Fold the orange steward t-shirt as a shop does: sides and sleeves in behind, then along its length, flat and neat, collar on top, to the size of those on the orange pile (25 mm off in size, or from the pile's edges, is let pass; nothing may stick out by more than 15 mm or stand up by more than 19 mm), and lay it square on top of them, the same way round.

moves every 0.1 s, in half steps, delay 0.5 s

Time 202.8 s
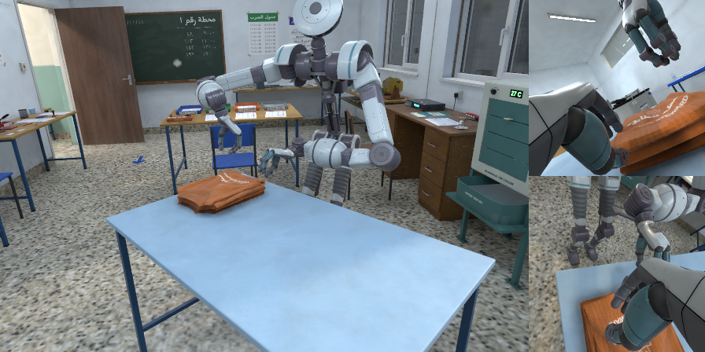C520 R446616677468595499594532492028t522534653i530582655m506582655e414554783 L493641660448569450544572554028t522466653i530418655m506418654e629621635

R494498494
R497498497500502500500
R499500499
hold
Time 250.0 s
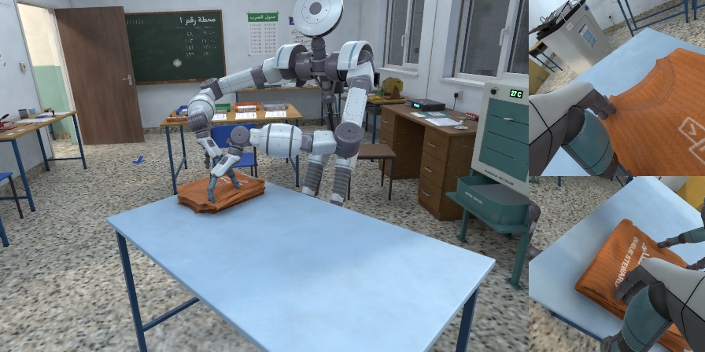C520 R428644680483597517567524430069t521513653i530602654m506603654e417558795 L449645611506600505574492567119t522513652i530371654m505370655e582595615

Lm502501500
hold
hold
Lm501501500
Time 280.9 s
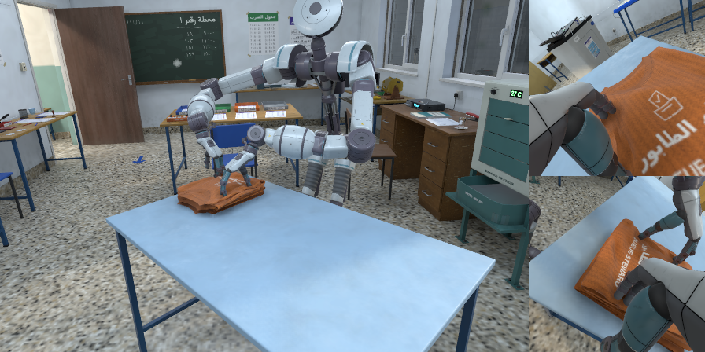C520 R428644680483597517567524430069t521513653i530602654m506603654e417558795 L460646624498600499575502566119t521514652i530370653m506369655e596602617

hold
hold
L500502500
L500502500501500499500
Lm499500501
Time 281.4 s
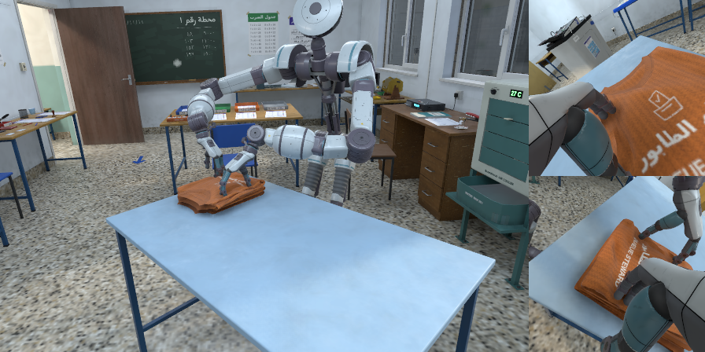C520 R428644680483597517567524430069t521513653i530602654m506603654e417558795 L460646624498600499575502566119t521514652i530370653m506370654e596602617

hold
L500502500
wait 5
Li500501501
hold
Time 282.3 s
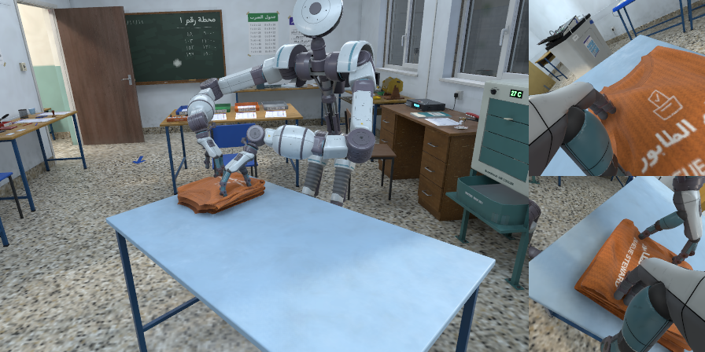C520 R428644680483597517567524430069t521513653i530602654m506603654e417558795 L460646624499600499576502566119t521514652i530370653m505370655e596602617

Lm501500500
Li500501500
hold
Lt501500500
hold
Lt501499499i500502500
Lt500498500i500503501
Lt500497500i500504501m499500500
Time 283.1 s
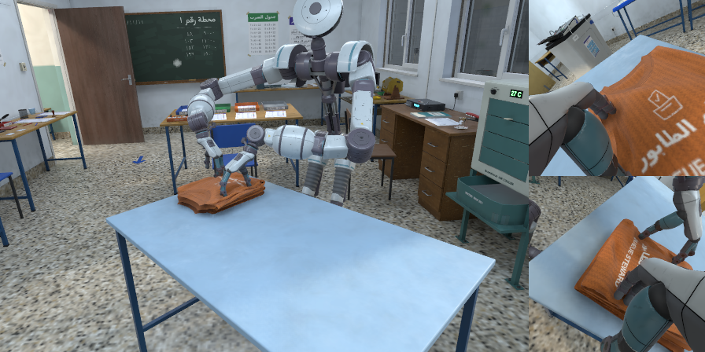C520 R428644680483597517567524430069t521513653i530602654m506603654e417558795 L461646624499600499575502566119t521514652i530371654m506370655e596602617

Lt500498501i500505501
Lt500499501i500505501
Lt500501500i500505501
Li500505502
Li500505502
Li500505501m500500499
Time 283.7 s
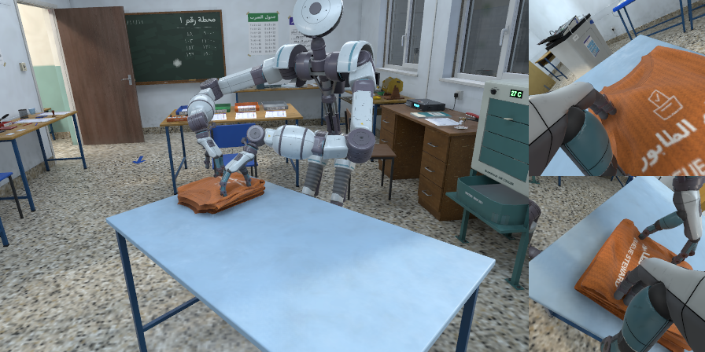C520 R428644680483597517567524430069t521513653i530602654m506603654e417558795 L461646624498600499575502566119t522511651i530374654m506370655e596602617

Lt499501500
Lt499502500i500502500
hold
hold
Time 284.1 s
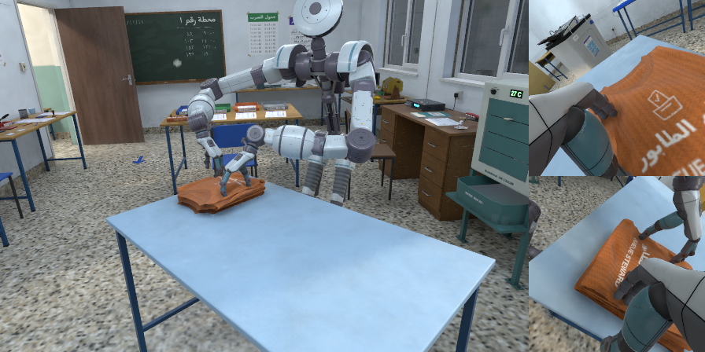C520 R428644680483597517567524430069t521513653i530602654m506603654e417558795 L460646624498600499575502566117t522512652i530379656m506370655e596602617

hold
Lm500500501
hold
hold
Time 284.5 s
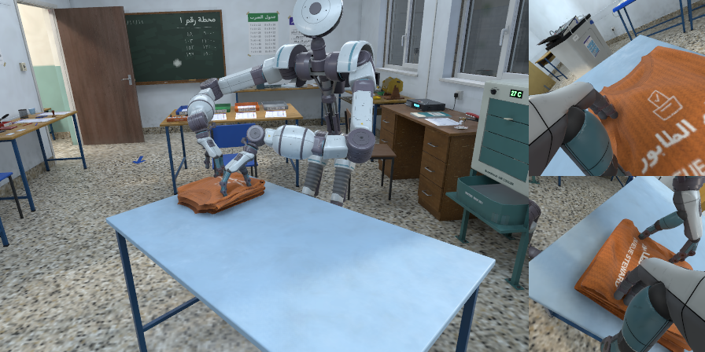C520 R428644680483597517567524430069t521513653i530602654m506603654e417558795 L460646624498600499575502566118t521514652i529382656m506370654e596602617

hold
hold
hold
hold
Lt500500499
Lt500499499
Lt500499500
Lt500500501m501499500
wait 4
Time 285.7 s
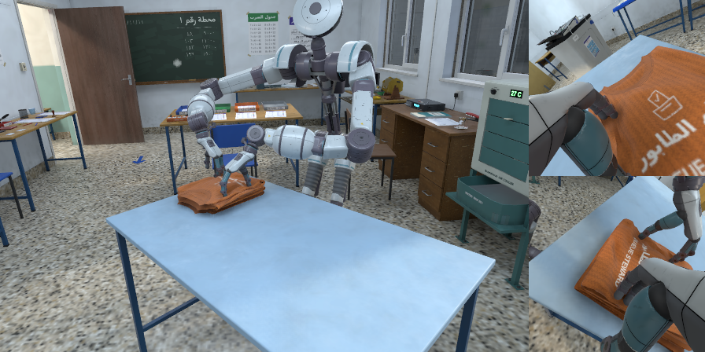C520 R428644680483597517567524430069t521513653i530602654m506603654e417558795 L460646624498600499575502566117t522513651i529382656m506370655e596602617

Lt500501500m499500500
L501502499
L503502497
L504502496
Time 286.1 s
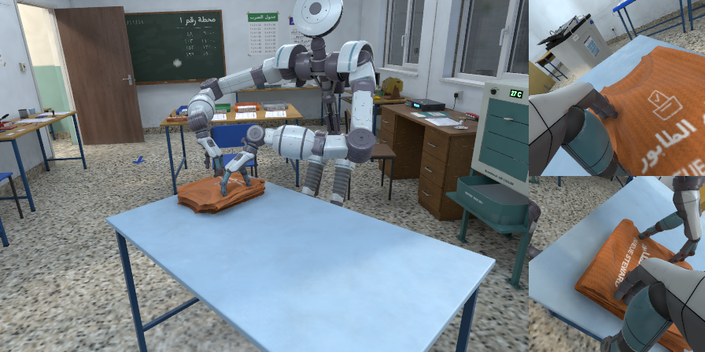C520 R428644680483597517567524430069t521513653i530602654m506603654e417558795 L461646624498600499575502566117t522513652i529382656m506369655e596602617

hold
L504502496
L504502496501500499500
L504500496
L503500494t499500500
L504502496i501500500m500500499
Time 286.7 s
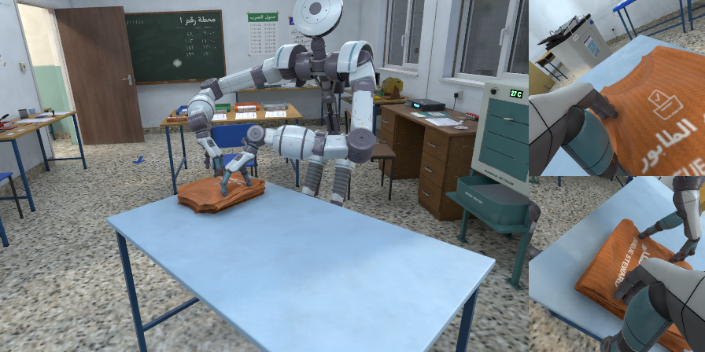C520 R428644680483597517567524430069t521513653i530602654m506603654e417558795 L461646624498600499576502566118t522514652i530382656m506369655e596602617

L504502496
L503502497
L503502497i499500500
hold
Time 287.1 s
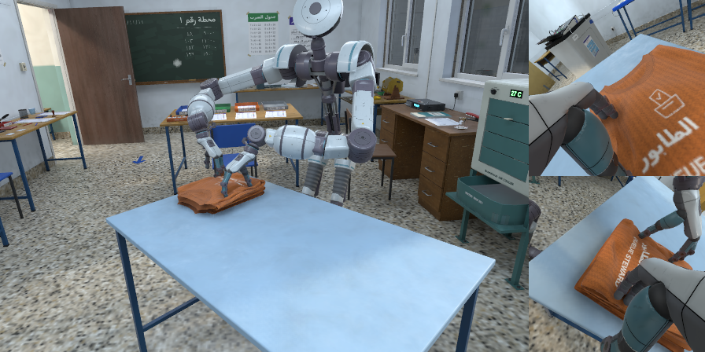C520 R428644680483597517567524430069t521513653i530602654m506603654e417558795 L462646623499600500576501565118t522514652i530382656m506369655e597602616

Lm499500501
hold
Lt499499500m499501501
hold
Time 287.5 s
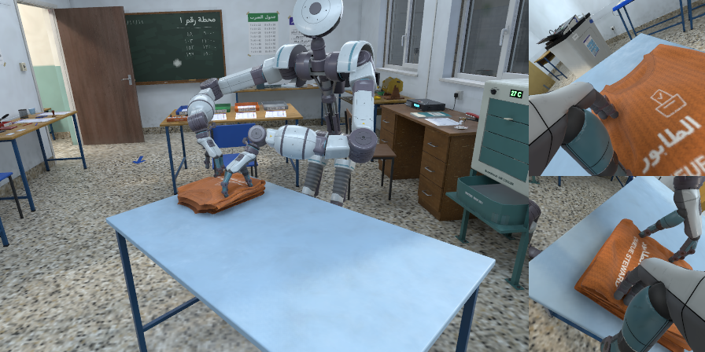C520 R428644680483597517567524430069t521513653i530602654m506603654e417558795 L462646622499600500576501565118t522514652i530382656m506370654e598602616

Li499501500
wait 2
Lt499500499
hold
Lt500499500
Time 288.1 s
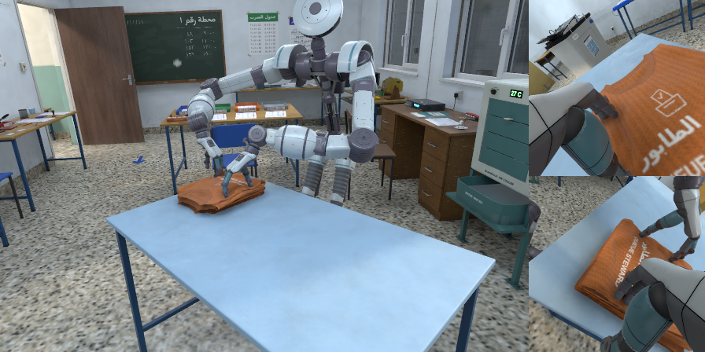C520 R428644680483597517567524430069t521513653i530603654m506603654e417558795 L462646622499600500576501565117t521514652i529382656m506370655e598602616

hold
Lt500497501i500501501
Lt500496501
Lt500496501
Li501500500
Li501498499
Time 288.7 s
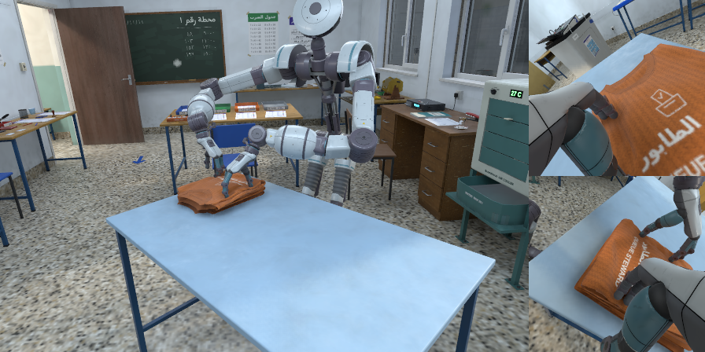C520 R428644680483597517567524430069t521513653i530603654m506603654e417558795 L462646622499600500576501565117t521514651i529382656m506370655e598602616

Lt501498500i501497499
Li500497499
Li500497500
Li500498499m500500499
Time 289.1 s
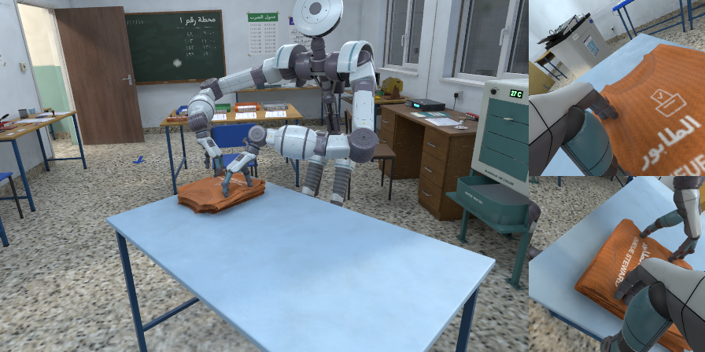C520 R428644680483597517567524430069t521513653i530603654m506603654e417558795 L462646622499600500576501565113t522510652i529383657m506370655e598602616

hold
Li500499499
Li500495498
Li500492497
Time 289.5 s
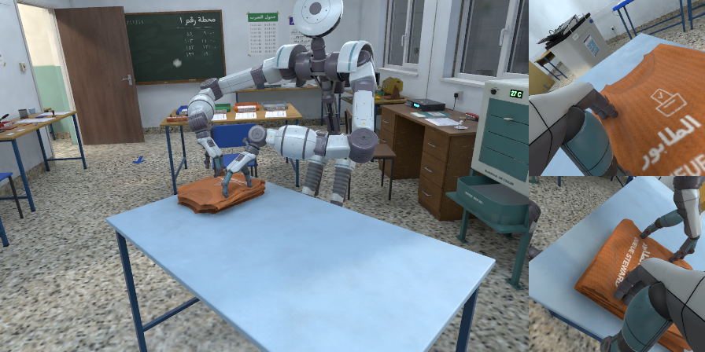C520 R428644680483597517567524430069t521513653i530603654m506603654e417558795 L462646622499600500576501565114t522508652i530379656m506370655e598602616

Li500490497m500499501
Li500488496
Li500488496
Li501489496
Li501490496m499501500
hold
